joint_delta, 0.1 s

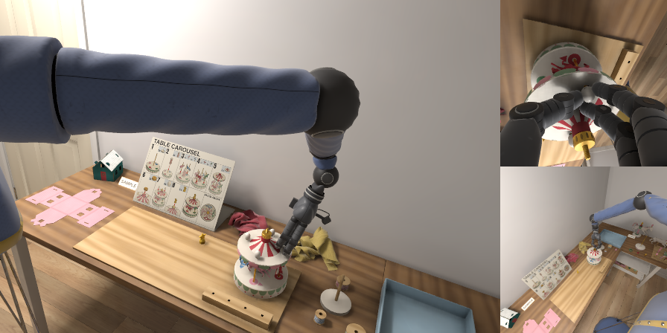R joints 91 35 -126 68 -69 34 -82, 793 -378 937, -36 18 -92, -87 -42 26, 2, tips 0 -11 176, 15 20 179, -15 5 178. Torso joints 898. Base. Camera 16 -803 1645, 71 54 -45, 65 -76 10

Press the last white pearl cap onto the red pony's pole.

R500500500500500500500503t500498500i500502500m500502500
